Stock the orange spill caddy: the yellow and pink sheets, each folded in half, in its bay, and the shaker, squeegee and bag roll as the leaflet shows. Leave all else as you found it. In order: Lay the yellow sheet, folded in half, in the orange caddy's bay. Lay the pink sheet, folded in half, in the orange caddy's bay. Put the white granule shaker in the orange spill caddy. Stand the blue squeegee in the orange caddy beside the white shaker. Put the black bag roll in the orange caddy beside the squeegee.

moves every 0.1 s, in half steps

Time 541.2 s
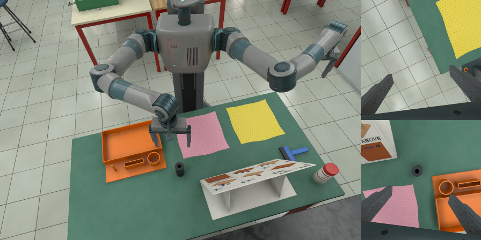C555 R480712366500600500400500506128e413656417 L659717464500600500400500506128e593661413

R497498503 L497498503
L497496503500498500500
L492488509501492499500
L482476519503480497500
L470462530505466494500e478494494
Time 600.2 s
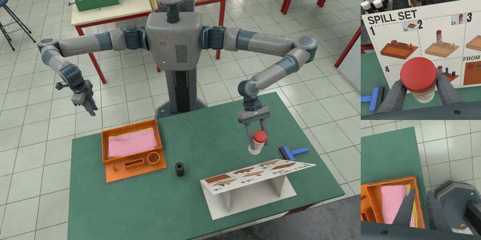C555 R374725425500600499509501600026e321672491 L573724366520571432404500473054e632668461

L363494499500510500500e428468407
L364494501500510500500e421470409
L363494499499510501500e415472412
L363496502499510501500e408474414
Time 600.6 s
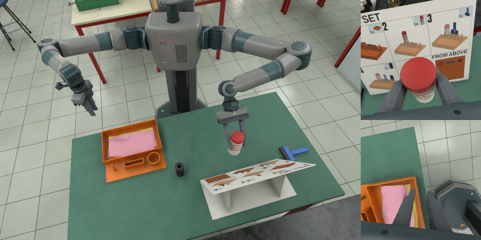C555 R374725425500600499509501600026e321672491 L549724365516571431402500478054e618663445

L363496502500510500500e403476417
L363494502500510500500e394478420
L364494501501510501500
L364494501499510501500
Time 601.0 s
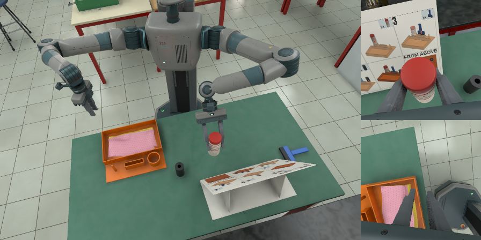C555 R374725425500600499509501600026e321672491 L524723365512571430401500484054e600658430

L364494501499510501500
L364494501500510500500
L364494501500510500500e380490450
L364496504500510500500e379492458
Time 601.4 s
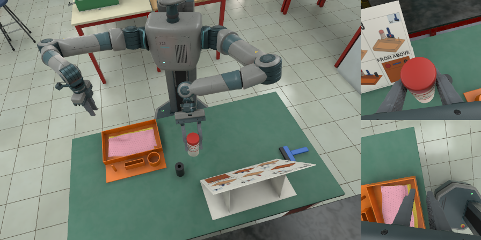C555 R374725425500600499509501600026e321672491 L499723365508571430401501489054e580656420

L366502505499510501500e382498463
L366510508499510501500
L369516510499510501500
L370526515499512501500
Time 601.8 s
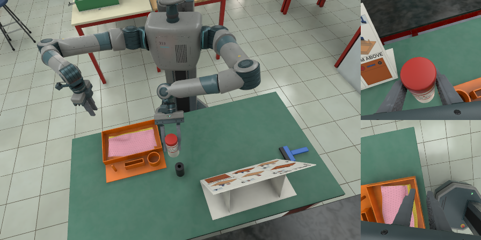C555 R373725425500600499509501600026e321672491 L475725366504571429400500495054e558657414

L373534517499512501500
L379544517499510501500
L388552519500508500500
L416558515500506500500
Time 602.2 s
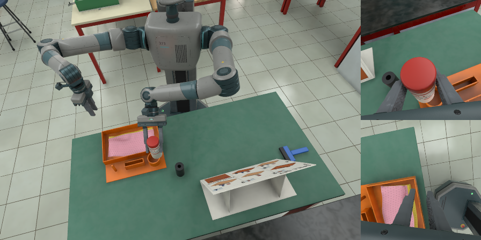C555 R373725425500600499509501600026e321672491 L454734368500571429400501501054e538662411

L450558511
L480542507500504503500
L497522503
hold
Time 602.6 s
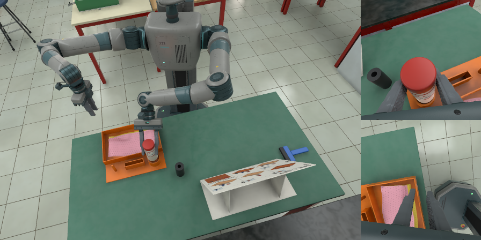C555 R374725425500600499509501600026e321672491 L449741369498571429400500503054e532668410

L503498503500500500500
hold
hold
L503500500
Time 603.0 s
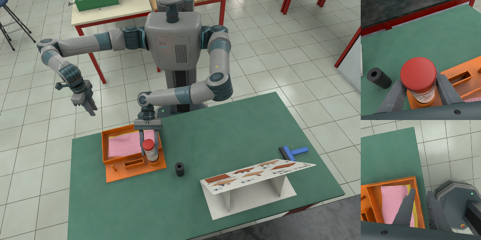C555 R373725425500600499509501600026e321672491 L449741369498571429400500503054e532668410

L506504500501498499500
L506510500
L504516501
L501524501
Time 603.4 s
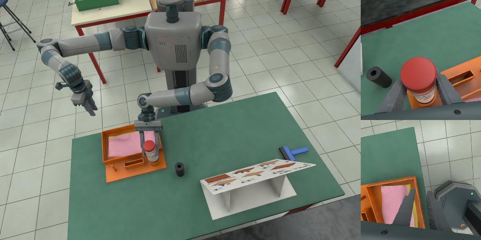C555 R374725425500600499509501600026e321672491 L450743369499571430400501502054e531670410

L501532501
L501538501
L503544503
L503542503
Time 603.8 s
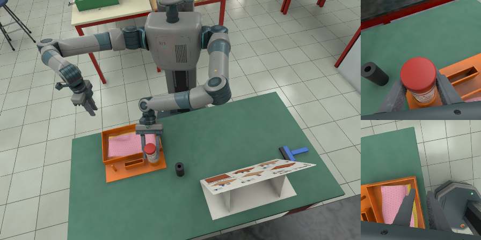C555 R374725425500600499509501600026e321672491 L450751368499571430400501502054e530674410

L503534503
L501518501
hold
L503502503
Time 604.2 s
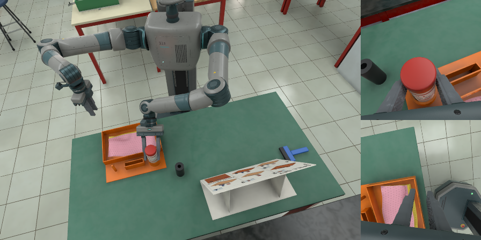C555 R374725425500600499509501600026e321672491 L450754368499571430400501502054e530677409

L503502503500500500500
hold
L503502503500500500519
R490498499
R474496496 L501500501
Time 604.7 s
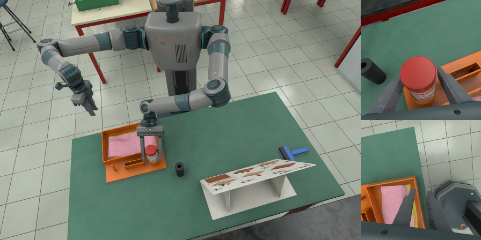C555 R373725425500600499509501600026e321672491 L450755369499571429400500502073e530677409

R451496491
R434496486
R420496481 L503486511
R411496479501500501500 L504470525
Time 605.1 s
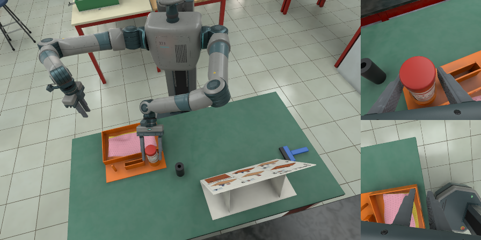C555 R362725422501600499509501600026e320674495 L450755369499571429400501502073e530677409

R408496479 L503448541
R411496481 L501432555
R424496482 L501416561
R439498487 L503406559
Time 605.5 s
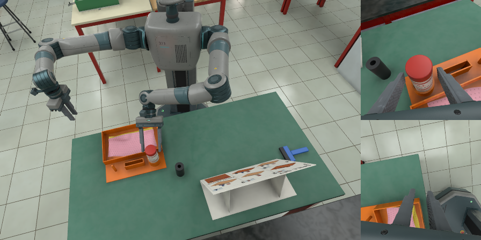C555 R346724418501600500509500600026e319675497 L450744377499571429400500502073e530670410

R461498492 L512396546501498501500
L526390534504494504500
L559414521509486508500
L594454513513478515500
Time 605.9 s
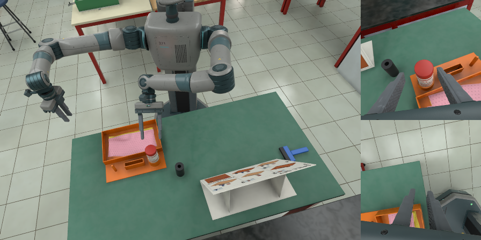C555 R341725417501600500509500600026e319675497 L453726384499572431400498499073e535658412

L622492506517474520500
L632510504518472525500
L635516504518470525500
L632516504519470523500
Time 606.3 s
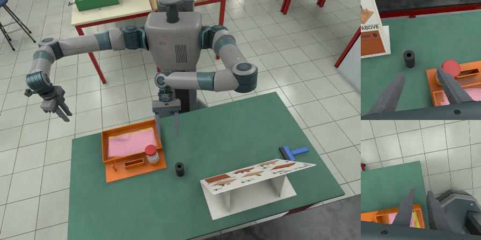C555 R341725417500600500509500600026e319675497 L475726385500579439403485481073e559661413

L632516504519470523500
L632516504519470523500
L632518504519470523500
L632516504519470523500e639530561
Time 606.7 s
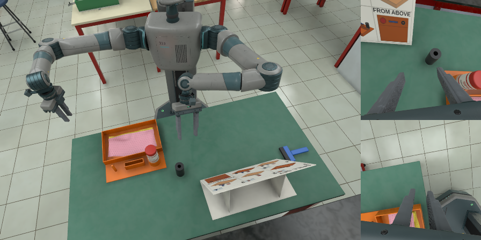C555 R341725417500600500509500600026e319675498 L499729385498586448411475462073e585667420

L630514502518472525500e634526573
Re503492494 L629514504518472525500
L629516504519472523500
L629516504519470523500
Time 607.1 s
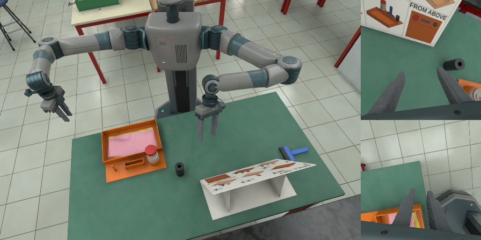C555 R341725417500600500509500600026e319675498 L521732385493590458424468444073e609672434

L630514502519470523500
L630514502518470525500
L629514504518470525500
L629514504517470523500
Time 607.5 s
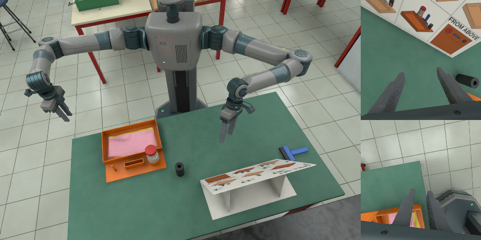C555 R341725417500600500509500600026e319674498 L541735386487593466438465429073e627678452

L628514503518470522500
L628514503519472523500e551516584
L626512501519472523500e543508580
L628512503518470525500
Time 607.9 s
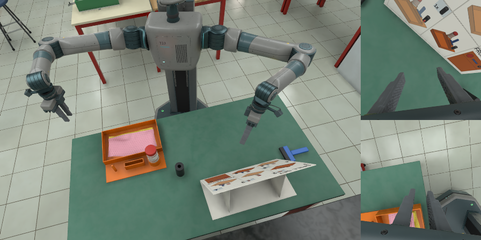C555 R341724417500600500509500600026e319674498 L564738386479594474457467416073e637681468

L626512501517470523500
L626512501517470523500
L626512501518472522500
L626512501519470523500
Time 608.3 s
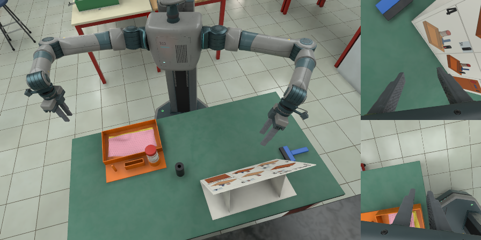C555 R342724417500600500509500600026e319675498 L589740386467592480481473406073e642683479

L626512501519470523500
L626512501518470522500
L626512501517472523500
L625512500517472523500
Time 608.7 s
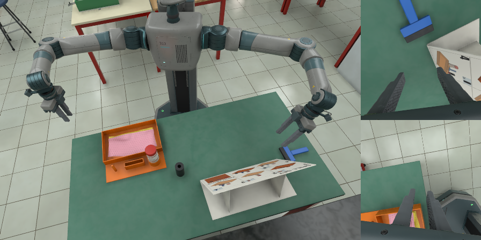C555 R342724417500600500509500600026e319675498 L609742386458589484499482402073e643685482

L625512500518470522500
R499498501 L623510499518470522500e485502454
L606508499516474518500
L582506499512480514500
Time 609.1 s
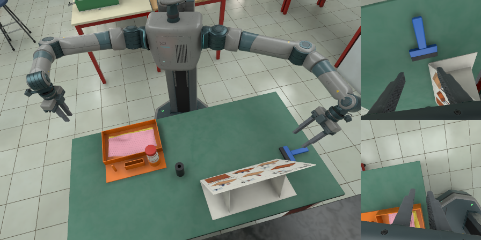C555 R342724417500600500509500600026e319674498 L632745385448584485519494402073e641686476

L551504500507488507500
hold
L507498501
hold
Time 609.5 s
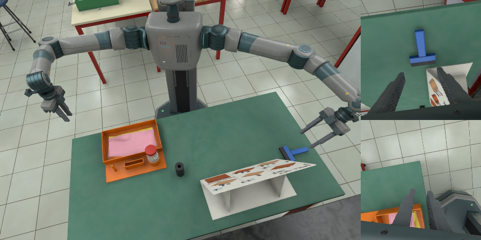C555 R342724417500600500509500600026e319674498 L641746385445582485526499403073e639686471

L499498501500500500500
hold
hold
L496512496500502500481
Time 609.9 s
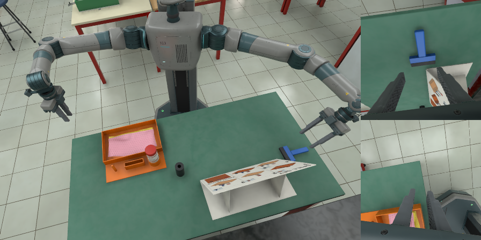C555 R341724417500600500509500600026e319674498 L641746385445582485526500403073e639686471

L492528488
L489550485501504499500
L488568486
L490578493
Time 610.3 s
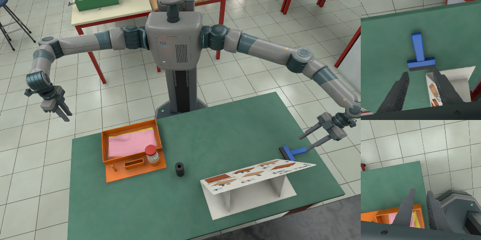C555 R341724417500600500509500600026e319674498 L639754382444582486524500403054e636689466

L490576499500500500500
L492566500
L493554502
L493542499
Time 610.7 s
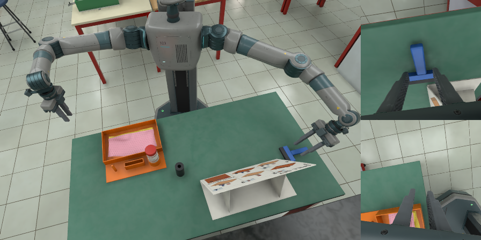C555 R342724417500600500509500600026e319674498 L638766382444582487524500403054e635695464

L494534500
hold
L499508501
hold
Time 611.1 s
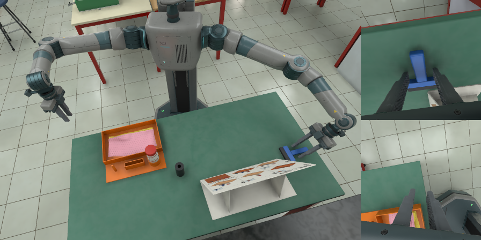C555 R341724417500600500509500600026e319674498 L637771382444582487524500403054e634697464

hold
hold
L500498503500500500460
L500498503500500500460
L500498503500500500460
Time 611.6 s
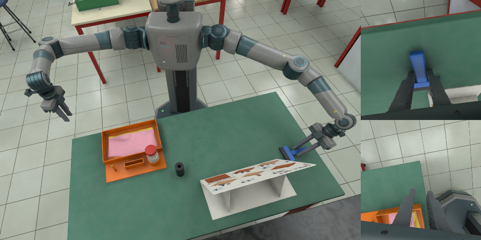C555 R341724417500600500509500600026e319674498 L637771382444582487524500403025e634697463

L497498503500500500490
L499498501500500500490
L499498501500500500490
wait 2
L499486501
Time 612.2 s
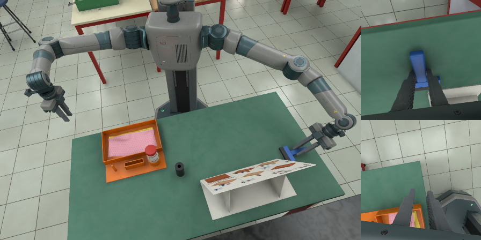C555 R341724417500600500509500600026e319674498 L637771382444582487524500403025e634697463

L499466501
L496434504
L492404506499502499500
L475396512497504494500
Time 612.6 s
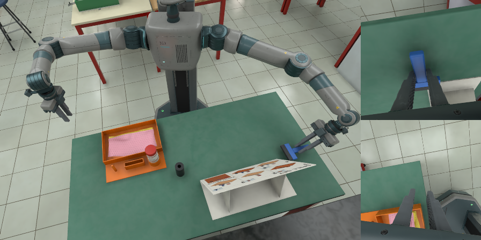C555 R342724417500600500509500600026e319674498 L637762382445582486524500403025e636693466

L452412523492510490500
L428432532491512486500
L410442540488516484500
L399444543486518479500
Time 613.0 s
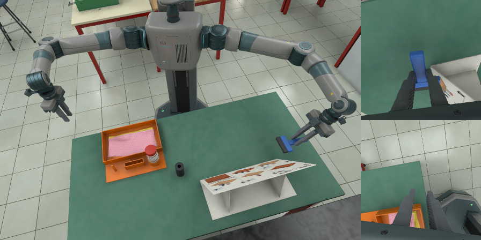C555 R342724417500600500509500600026e319674498 L626749386451586486517493402025e642687480

L392444545485520478500
L389446545485522478500
L389446545486522479500
L387446546486522479500
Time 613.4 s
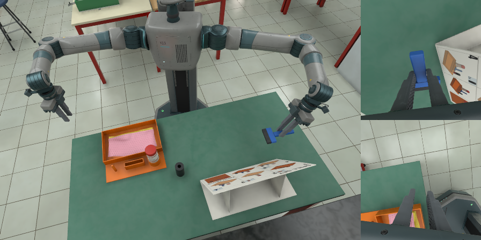C555 R341724417500600500509500600026e319674498 L609741393461591483505484401025e645684490

L387446543488520478500
L386448539486520477500
Re501500499 L383452531486522477500e490482464
L381454524486522477500e483478444
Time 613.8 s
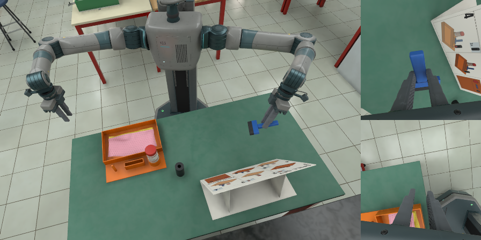C555 R341724417500600500509500600026e319674498 L589731400473594479490475404025e645683488

L379456514486522477500e474472422
L379460506486520477500e464470405
L375466497486522477500
L375470489486522477500
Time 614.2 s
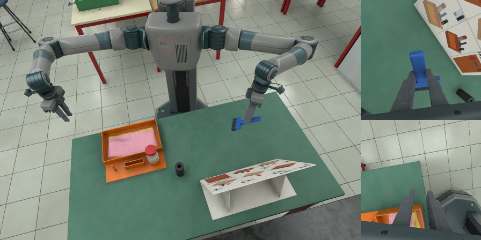C555 R341724417500600500509500600026e319674497 L565724402486595473472470409025e639677473

L375472483485522478500
L374476478485520478500
L374478475485520478500e398454372
L374478472485520478500e385450377
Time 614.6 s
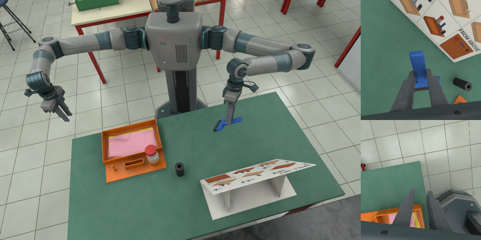C555 R341724417500600500509500600026e319674498 L543720398495594466456467417025e624670450

L375476470485520478500
L375476470485520478500
L375476470485520478500
L376476473485520475500
